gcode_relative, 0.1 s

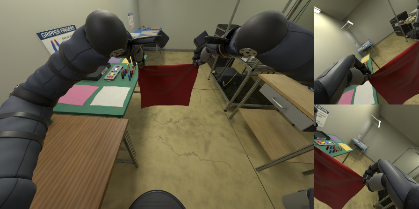R 551 -159 1196, 43 8 -90, 90 9 44, 0, tips 16 44 122, 21 58 125, 4 55 124, -12 53 122, -27 55 110. L 545 63 1197, 43 -6 -90, -90 3 -44, 0, tips 15 -41 125, 22 -53 127, 4 -51 125, -13 -47 122, -28 -49 109. Base. Head 0 44. Camera 133 0 1370, 72 0 -70, 0 -100 0

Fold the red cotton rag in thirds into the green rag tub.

T2 G91 G1 X0.0 Y0.0 Z0.0 A0.0 B0.0 C0.0 S0.3
M100 (base) 25.0 0.0 0.0
